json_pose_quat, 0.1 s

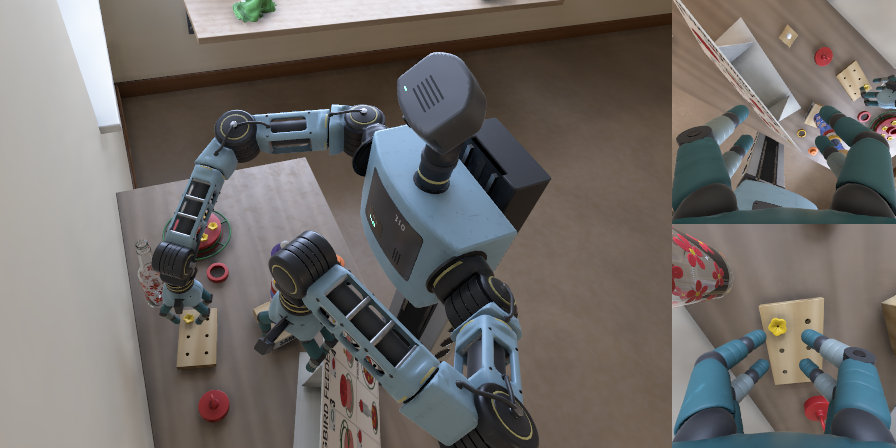R 526 -134 76, -1 0 -100, -92 38 1, 35, tips 18 -26 131, 19 26 131, -19 25 131, -19 -25 131. L 382 170 409, 0 0 -100, 52 -86 0, 72, tips 19 44 131, 19 -44 131, -19 -44 131, -19 44 131. Base. Camera 539 503 1162, -32 -55 -77, -91 40 10
{"right": {"position": [0.526, -0.134, 0.076], "rotation": [0.005, 0.557, -0.831, -0.002], "gripper": 0.035, "thumb": [0.018, -0.026, 0.131], "index": [0.019, 0.026, 0.131], "middle": [-0.019, 0.025, 0.131], "ring": [-0.019, -0.025, 0.131]}, "left": {"position": [0.382, 0.170, 0.409], "rotation": [0.001, 0.964, 0.268, 0.000], "gripper": 0.072, "thumb": [0.019, 0.044, 0.131], "index": [0.019, -0.044, 0.131], "middle": [-0.019, -0.044, 0.131], "ring": [-0.019, 0.044, 0.131]}, "base": [0.000, 0.000, 0.000]}

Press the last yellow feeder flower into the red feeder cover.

{"right": {"position": [0.536, -0.132, 0.077], "rotation": [-0.001, 0.563, -0.826, -0.003], "thumb": [0.018, -0.025, 0.131], "index": [0.019, 0.026, 0.130]}, "left": {"position": [0.381, 0.170, 0.409], "thumb": [0.018, 0.044, 0.131]}}
